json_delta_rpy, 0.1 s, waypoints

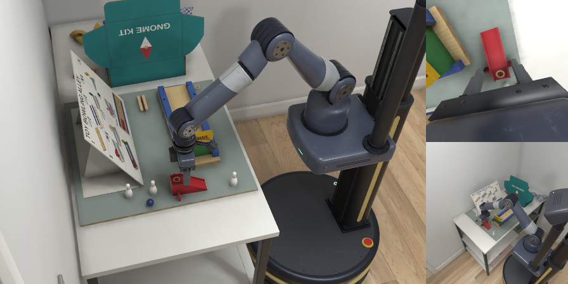R 586 119 85, 0 0 -100, 4 100 0, 60. Base. Camera 824 1198 1409, -20 -65 -73, -96 27 2

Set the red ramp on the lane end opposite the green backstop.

{"arm": {"position": {"x": 0.0, "y": 0.0, "z": -20.0}, "rotation": {"roll": 0.0, "pitch": -0.1, "yaw": 0.0}}, "base": {"forward": 0.0, "left": -0.4, "turn_left": 0.0}}
